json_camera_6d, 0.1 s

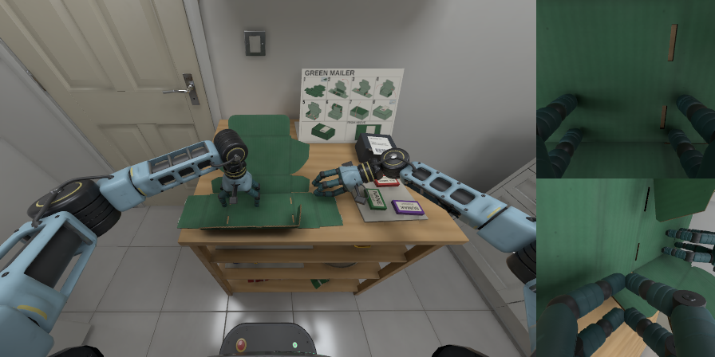R 162 31 597, -82 32 47, -57 -44 -70, 0, tips 19 -7 130, 19 6 130, -19 5 130, -19 -8 130. L -89 69 600, 0 65 76, -100 0 0, 88, tips 19 53 131, 19 -51 131, -19 -50 132, -19 50 132. Base. Head 0 47. Camera 503, 0 -68 -73
{"right": {"position": [0.162, 0.031, 0.597], "rotation": [0.019, 0.840, -0.543, -0.566, -0.439, -0.698], "gripper": 0.000, "thumb": [0.019, -0.007, 0.130], "index": [0.019, 0.006, 0.130], "middle": [-0.019, 0.005, 0.130], "ring": [-0.019, -0.008, 0.130]}, "left": {"position": [-0.089, 0.069, 0.600], "rotation": [0.001, 0.763, -0.646, -1.000, 0.002, 0.001], "gripper": 0.088, "thumb": [0.019, 0.053, 0.131], "index": [0.019, -0.051, 0.131], "middle": [-0.019, -0.050, 0.132], "ring": [-0.019, 0.050, 0.132]}, "base": [0.000, 0.000, 0.000], "head": [-0.001, 0.821]}

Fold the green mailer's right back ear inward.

{"right": {"position": [0.168, -0.005, 0.633], "rotation": [0.017, 0.857, -0.515, -0.574, -0.414, -0.706], "gripper": 0.000, "thumb": [0.019, -0.004, 0.129], "index": [0.019, 0.003, 0.129], "middle": [-0.019, 0.002, 0.129], "ring": [-0.019, -0.005, 0.129]}, "left": {"position": [-0.089, 0.076, 0.607], "rotation": [-0.001, 0.768, -0.640, -1.000, 0.000, 0.001], "gripper": 0.086, "thumb": [0.019, 0.051, 0.131], "index": [0.019, -0.050, 0.132], "middle": [-0.019, -0.050, 0.132], "ring": [-0.019, 0.050, 0.132]}, "base": [0.000, 0.000, 0.000], "head": [0.001, 0.820]}
